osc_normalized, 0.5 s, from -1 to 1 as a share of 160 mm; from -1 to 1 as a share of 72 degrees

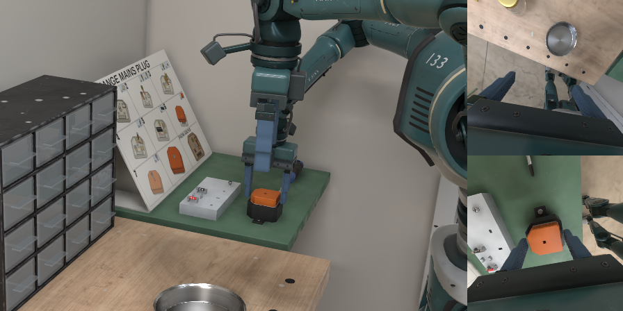R 387 -283 49, 1 0 -100, -99 17 -1, 70. L 364 262 341, 0 0 -100, 0 -100 0, 110. Base. Camera 304 1292 694, 9 -94 -34, -99 -13 7

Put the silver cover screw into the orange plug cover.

[0.051, -0.055, 0.124, 0.001, 0.000, 0.049, -0.27, 0.000, 0.000, 0.000, 0.000, 0.000, 0.000, -1.00, 0.000, 0.000, 0.000]
